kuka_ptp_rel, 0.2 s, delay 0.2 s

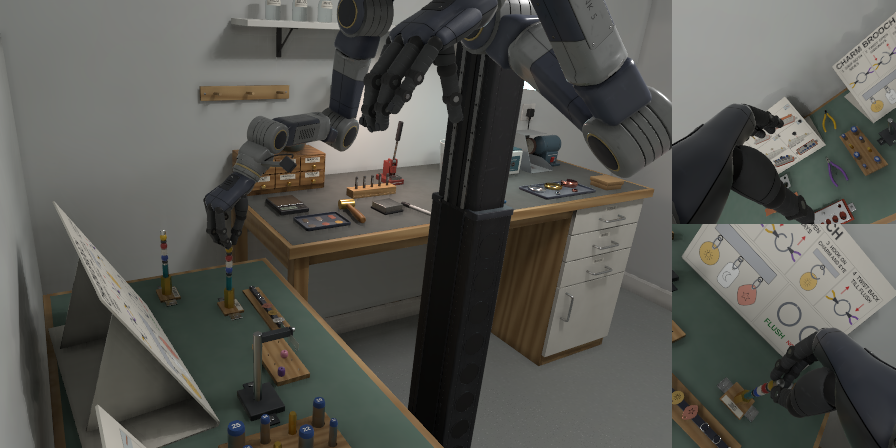R joints 79 19 -108 99 8 -57 17, 439 -103 162, 0 0 -100, 95 30 0, 3, tips 15 37 124, 24 56 126, 7 55 126, -10 43 57, -22 41 52. L joints 87 68 -44 110 74 -103 6, 383 421 514, 0 0 -100, -100 0 0, 96, tips 15 12 123, 21 -106 124, 4 -106 125, -13 -107 122, -28 -104 102. Torso joints 818. Base. Camera 753 922 617, -45 -82 -36, -88 47 5

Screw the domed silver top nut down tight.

R: PTP_REL {A1 0.47, A2 -10.59, A3 2.91, A4 -3.25, A5 -15.32, A6 -5.42, A7 11.52}
R: GRIP(0.0)
R: SET_thumb({thumb_x 0.0, thumb_y -4.5, thumb_z 2.1})
R: SET_index({index_x 0.3, index_y 2.7, index_z 0.7})
R: SET_middle({middle_x 0.3, middle_y 1.6, middle_z 0.6})
L: PTP_REL {A1 0.03, A2 0.00, A3 0.04, A4 0.10, A5 0.04, A6 -0.04, A7 0.06}
